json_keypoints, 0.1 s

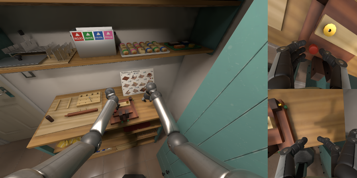R 700 -133 173, 30 -4 -95, 14 -99 8, 27, tips 0 -23 145, 23 101 130, 0 22 147, -23 101 131. L 640 182 103, 0 -1 -100, 61 -79 1, 39, tips 0 29 144, 23 -26 146, 0 -28 147, -23 -27 147. Base. Head 0 41. Camera 141 0 811, 75 0 -66, 0 -100 0
{"right": {"points": [664.7, -127.8, 287.6, 697.2, -109.2, 171.1, 703.7, -155.9, 175.1], "thumb": [0.0, -23.4, 145.0], "index": [23.0, 101.3, 130.4], "middle": [0.0, 21.7, 147.0], "ring": [-23.0, 101.0, 130.6]}, "left": {"points": [639.3, 183.0, 223.5, 657.7, 158.7, 103.8, 621.8, 205.1, 103.2], "thumb": [0.0, 28.6, 144.5], "index": [23.0, -26.3, 146.3], "middle": [0.0, -27.6, 146.8], "ring": [-23.0, -26.7, 146.8]}, "base": [0.0, 0.0, 0.000], "head": [-0.001, 0.717]}

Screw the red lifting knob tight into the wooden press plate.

{"right": {"points": [664.6, -127.9, 287.6, 697.2, -109.4, 171.1, 703.6, -155.9, 175.1], "thumb": [0.0, -23.6, 144.9], "index": [23.0, 103.1, 128.6], "middle": [0.0, 21.8, 146.9], "ring": [-23.0, 103.5, 128.2]}, "left": {"points": [638.5, 181.5, 223.2, 665.8, 168.3, 103.4, 612.8, 193.3, 103.0], "thumb": [0.0, 29.5, 144.5], "index": [23.0, -26.6, 146.3], "middle": [0.0, -27.3, 146.8], "ring": [-23.0, -26.4, 146.4]}}
